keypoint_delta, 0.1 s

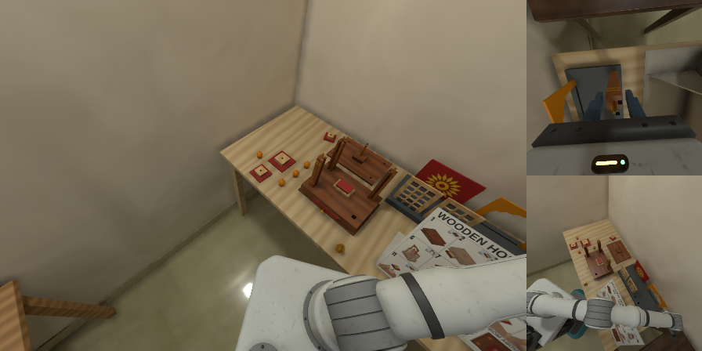R 877 623 132, 0 100 0, -74 0 -68, 41. Base. Camera 819, 0 81 59, 100 0 0

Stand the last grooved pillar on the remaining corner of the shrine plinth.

R500507500500500500500501500
